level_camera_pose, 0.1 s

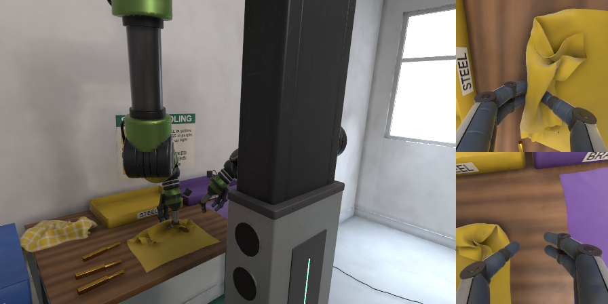R -54 437 998, -28 91 32, 75 0 67, 37, tips 0 -27 145, 12 26 147, -12 26 147. L -204 464 909, -19 96 21, 64 28 -71, 12, tips 0 16 144, 12 -12 146, -12 -14 145. Base. Camera 1344, 1 21 98, 100 -4 0
R487609499472591532575500567037t500500500i500500500m500500500 L449616477481596521564528429012t500500500i500500500m500500500 B500500500

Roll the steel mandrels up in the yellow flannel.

Rm500501500 L449614477473591530561541432000t500489496i500510496m500509497
